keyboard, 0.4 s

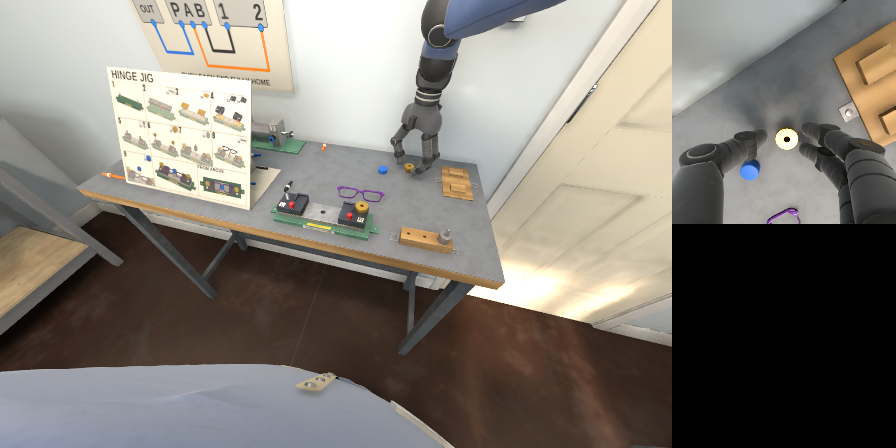R 225 396 602, 0 100 0, 64 0 -77, 42, tips 0 -33 177, 15 32 178, -15 31 178. Base. Camera 426, 0 75 66, 100 0 0

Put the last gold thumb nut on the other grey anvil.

> x9 thumb 0 5 0 index 0 -6 0 middle 0 -4 1
